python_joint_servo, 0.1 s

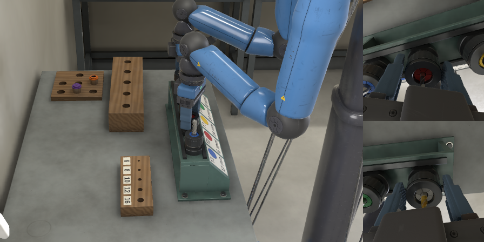R joints 13 -11 119 0 -108 -25, 357 -277 157, 0 0 -100, 22 -98 0, 56. L joints -45 -1 109 0 -108 26, 323 -25 157, 0 0 -100, -33 -95 0, 56. Torso joints 837. Base. Camera 322 1204 947, 2 -84 -54, -100 -4 4
right.servo_j([0.218, -0.185, 2.071, 0.002, -1.883, -0.436])
right.gripper.move(0.056)
left.servo_j([-0.782, -0.024, 1.909, -0.002, -1.884, 0.449])
left.gripper.move(0.056)
torso.move(0.837)
base.move(0.000, 0.000, 0.000)

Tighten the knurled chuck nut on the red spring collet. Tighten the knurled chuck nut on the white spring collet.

right.servo_j([0.221, -0.185, 2.072, 0.003, -1.885, -0.909])
left.servo_j([-0.782, -0.023, 1.909, -0.002, -1.886, 0.920])
